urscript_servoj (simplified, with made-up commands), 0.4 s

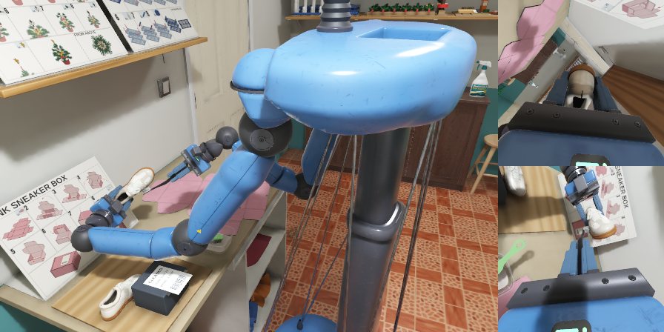R joints -33 9 123 10 -75 106, 511 111 257, 60 60 -53, 64 3 76, 9. L joints 24 27 62 91 -89 -147, 646 222 198, 42 -91 1, 50 25 83, 45. Torso joints 677. Base. Camera -282 793 807, 51 -73 -46, -83 -56 -3
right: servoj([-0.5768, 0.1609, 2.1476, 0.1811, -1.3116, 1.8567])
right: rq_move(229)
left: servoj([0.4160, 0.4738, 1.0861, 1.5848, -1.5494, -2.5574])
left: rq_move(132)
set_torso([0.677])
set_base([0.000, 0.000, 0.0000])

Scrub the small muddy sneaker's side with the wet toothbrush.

right: servoj([-0.5503, 0.1410, 2.2971, 0.1979, -1.4365, 1.8636])
right: rq_move(255)
left: servoj([0.4166, 0.4722, 1.0900, 1.5833, -1.5498, -2.5569])
left: rq_move(159)
set_base([0.000, 0.000, 0.0004])
